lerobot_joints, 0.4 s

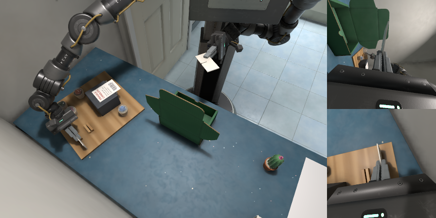R joints 71 50 -126 28 -12 58 -118, 596 -606 55, 35 43 -83, 78 -62 0, 3. L joints -19 7 -84 125 48 3 -136, 243 -86 221, 86 -50 9, -20 -18 96, 3. Torso joints 865. Base. Camera 875 -157 857, -49 -10 -86, -13 99 -4
{"right_j1.pos": 71.1, "right_j2.pos": 49.8, "right_j3.pos": -126.0, "right_j4.pos": 28.1, "right_j5.pos": -12.1, "right_j6.pos": 58.1, "right_j7.pos": -117.8, "right_grip.pos": 2, "left_j1.pos": -18.6, "left_j2.pos": 7.2, "left_j3.pos": -84.4, "left_j4.pos": 124.6, "left_j5.pos": 48.0, "left_j6.pos": 2.8, "left_j7.pos": -135.6, "left_grip.pos": 2, "t1.pos": 865.1, "forward.pos": 0.0, "left.pos": 0.0, "turn_left.pos": 0.0}

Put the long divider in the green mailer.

{"right_j1.pos": 76.0, "right_j2.pos": 52.7, "right_j3.pos": -127.9, "right_j4.pos": 35.2, "right_j5.pos": -14.6, "right_j6.pos": 55.0, "right_j7.pos": -119.0, "right_grip.pos": 1, "left_j1.pos": -17.7, "left_j2.pos": 8.6, "left_j3.pos": -83.8, "left_j4.pos": 126.3, "left_j5.pos": 47.7, "left_j6.pos": -0.1, "left_j7.pos": -137.2, "left_grip.pos": 5, "t1.pos": 865.2, "forward.pos": 0.0, "left.pos": 0.0, "turn_left.pos": 0.0}
